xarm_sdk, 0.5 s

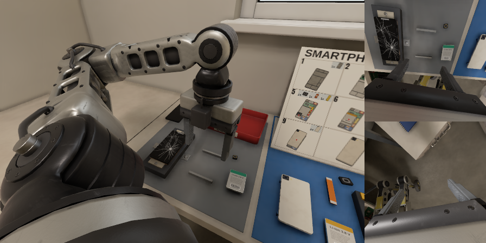R 283 -402 146, 0 0 -100, 0 -100 0, 110. L 267 313 104, 0 -1 -100, 45 -89 1, 80. Base. Head 62 34. Camera 82 78 372, 39 73 -56, 88 -47 0
right.set_servo_cartesian([282.9, -402.4, 146.3, -179.9, 0.0, 0.0])
right.set_gripper_position(850)
left.set_servo_cartesian([267.3, 313.2, 104.3, 179.6, 0.0, 26.8])
left.set_gripper_position(618)
base.move(0.0, 0.0, 0.0)
head.move(62.0, 34.4)

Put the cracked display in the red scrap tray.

right.set_servo_cartesian([282.9, -402.4, 146.4, -180.0, 0.0, 0.0])
left.set_servo_cartesian([234.7, 413.8, 73.7, 180.0, 0.1, 33.1])
base.move(-0.2, 0.0, 0.0)
